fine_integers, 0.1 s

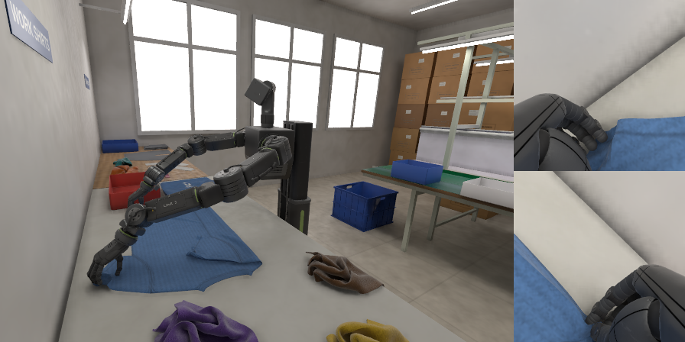R 674 -99 13, 1 0 -100, 97 23 1, 0, tips 10 41 100, 17 48 105, 1 49 105, -10 42 102, -23 43 92. L 680 399 14, 4 2 -100, -92 -39 -5, 38, tips 12 -15 104, 18 -65 105, 3 -65 105, -11 -63 102, -23 -64 92. Base. Camera 446 1151 514, -28 -93 -24, -96 28 3
67408,-9916,1329,19515,24581,88,0,964,4150,10049,1746,4781,10530,67,4856,10539,-1046,4175,10215,-2284,4331,9213,68050,39907,1396,-25915,17067,-399,3773,1188,-1464,10397,1790,-6476,10518,334,-6518,10498,-1064,-6259,10197,-2323,-6396,9199,0,0,0

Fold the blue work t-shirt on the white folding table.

67395,-9986,1004,19545,24595,14,0,1804,6834,8229,1663,2662,9421,380,3524,9919,-1041,4158,10209,-2276,4327,9213,67909,39838,1069,-25884,17070,-393,1375,1394,-3323,10038,1690,-5501,10361,332,-6014,10391,-1064,-5972,10196,-2321,-6096,9198,21,-4,-2
